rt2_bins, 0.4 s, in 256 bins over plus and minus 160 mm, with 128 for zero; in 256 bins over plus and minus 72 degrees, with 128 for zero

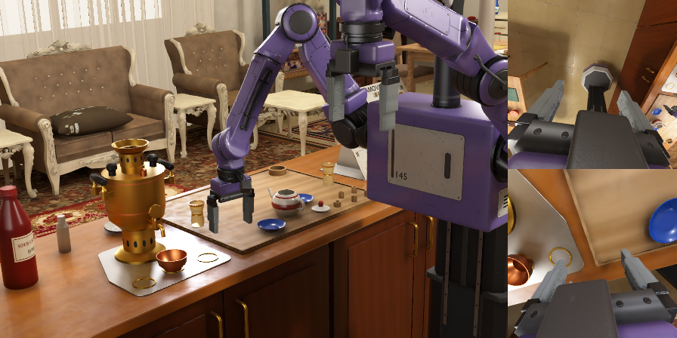R 341 -429 1007, -1 -8 -100, -99 12 0, 94. L 560 169 1409, 0 0 -100, 0 -100 0, 94. Base. Camera 1465 905 1684, -64 -71 -29, -73 68 -3

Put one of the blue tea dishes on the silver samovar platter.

0 120 122 126 132 128 130 0 128 128 128 128 128 128 0 128 128 128
